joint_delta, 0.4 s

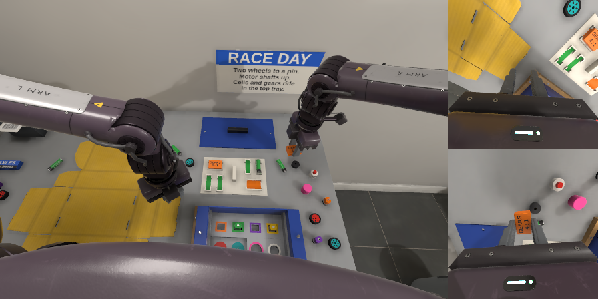R joints 97 31 -119 87 -65 8 42, 524 -178 70, 0 0 -100, -97 -23 0, 29. L joints 103 48 -120 135 -69 -8 31, 310 171 95, 0 -1 -100, 61 -79 0, 28. Torso joints 724. Base. Head 7 57. Camera 126 8 642, 54 7 -84, 12 -99 0

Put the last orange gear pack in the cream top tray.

R501495523561483476579495 L564731431478471497365500 T498 B500500500
